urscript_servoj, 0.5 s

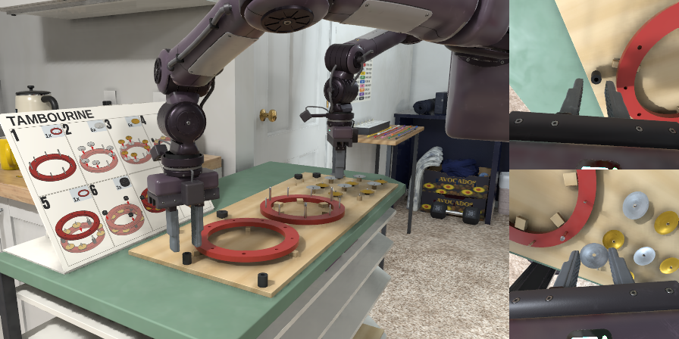R joints 107 39 -117 116 -70 4 135, 412 -151 87, 0 0 -100, 50 -86 0, 39. L joints 101 58 -119 91 -70 5 98, 491 356 52, 0 0 -100, -42 -91 0, 30. Torso joints 768. Base. Camera 24 887 334, 51 -83 -22, -85 -52 0
servoj([1.8598, 0.6821, -2.0457, 2.0278, -1.2155, 0.0756, 2.3489]) # right
rq_move(165) # right
servoj([1.7587, 1.0134, -2.0746, 1.5925, -1.2220, 0.0888, 1.7060]) # left
rq_move(185) # left
set_torso([0.768])
set_base([0.000, 0.000, 0.0000])

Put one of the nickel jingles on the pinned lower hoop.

servoj([1.7933, 0.3740, -2.0237, 1.5834, -1.1958, 0.1988, 2.2437]) # right
rq_move(187) # right
servoj([1.7586, 1.0160, -2.0749, 1.5960, -1.2209, 0.0871, 1.7066]) # left
set_base([0.000, 0.000, -0.0004])
